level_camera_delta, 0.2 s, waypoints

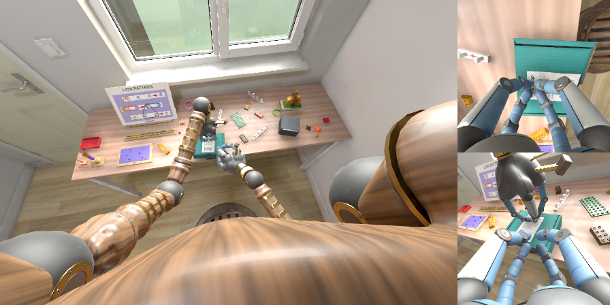R -39 813 398, -53 44 73, 60 80 -4, 22, tips 0 -21 179, 20 0 179, 0 21 179, -21 0 179. L -127 867 520, 0 100 0, 75 0 -66, 16, tips 0 18 179, 18 -1 179, 1 -18 179, -18 0 179. Base. Camera 1711, 0 90 43, 100 0 0

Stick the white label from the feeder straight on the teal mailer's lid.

R532495506500500500499t500500500i500500499m500500501r500500500 L500506499499500500507t500501500i507501503m498494503r500499500
